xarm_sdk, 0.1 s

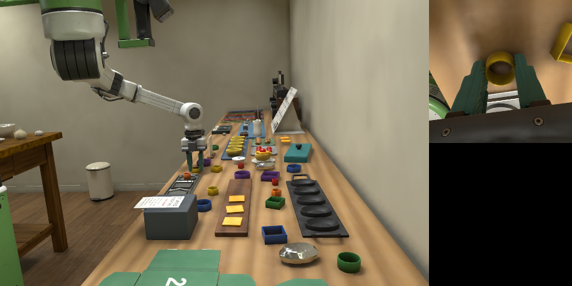R 510 478 23, 0 0 -100, 100 0 0, 34. Base. Camera 779 -837 386, -14 97 -20, 99 13 -6
arm.set_servo_cartesian([509.8, 477.8, 22.8, 179.9, 0.2, 90.2])
arm.set_gripper_position(306)
base.move(0.0, 0.0, 0.0)

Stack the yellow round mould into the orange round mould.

arm.set_servo_cartesian([509.4, 476.4, 28.6, 179.9, 0.1, 90.2])
arm.set_gripper_position(263)
base.move(0.2, 0.1, 0.0)
